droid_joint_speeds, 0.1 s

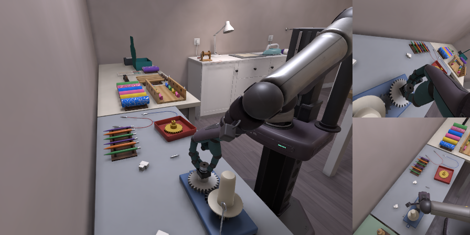R joints -59 38 -57 92 -6 59 87, 545 57 84, 1 0 -100, 30 -96 0, 19, tips 15 29 124, 24 62 125, 7 63 126, -10 43 56, -22 42 51. Torso joints 532. Camera 858 360 435, -53 -73 -43, -81 59 -1

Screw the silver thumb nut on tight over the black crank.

[0.05, 0.04, 0.02, -0.06, 0.00, 0.09, -0.01, 0.96, 0.000, 0.000, 0.000, 0.000, 0.000, 0.000, 0.000, 0.000, 0.000, 0.000, 0.000, 0.000, 0.000, 0.000, 0.000, 0.000]
